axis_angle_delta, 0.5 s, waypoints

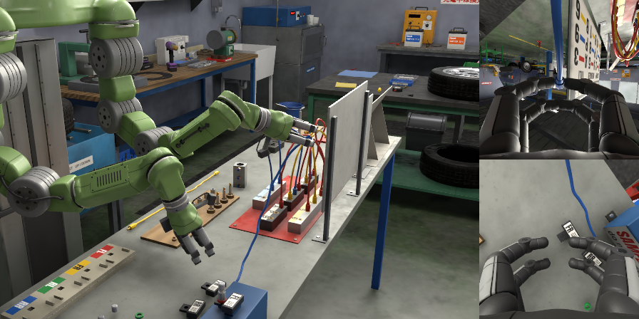R 466 15 91, 20 27 -94, 81 -58 0, 27, tips 19 -22 130, 18 21 131, -18 22 130, -18 -22 131. L 630 301 347, 53 77 -35, -83 56 0, 9, tips 18 13 131, 18 -12 131, -18 -5 129, -18 5 129. Base. Camera 1062 -884 720, -45 83 -34, 88 48 1

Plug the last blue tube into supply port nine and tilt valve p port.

right position: 0.3 7.1 -0.7; rotation: 0.68 -0.45 0.58 4.7; thumb: 0.0 0.0 0.0; index: 0.0 0.0 0.0; middle: 0.0 0.0 0.0; ring: 0.0 -0.1 0.0
left position: 2.2 1.9 10.0; rotation: 0.33 -0.28 -0.90 10.9; gripper: 0.0; thumb: 0.0 -0.9 -0.6; index: 0.0 1.6 -1.0; middle: 0.0 1.1 -0.7; ring: 0.0 -1.2 -0.7
base: 0.0 0.0 0.0
